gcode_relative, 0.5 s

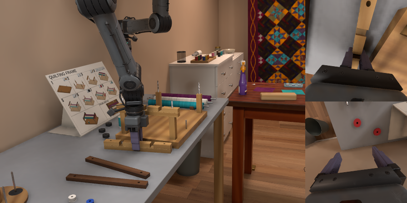R 380 -430 1036, 0 0 -100, 0 100 0, 94. L -44 249 820, 0 0 -100, 16 -99 0, 24. Base. Camera -554 1149 1262, 42 -87 -26, -90 -42 -6

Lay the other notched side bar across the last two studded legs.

T2 G91 G1 X0.1 Y0.0 Z82.3 A0.0 B0.0 C0.0 S0.3
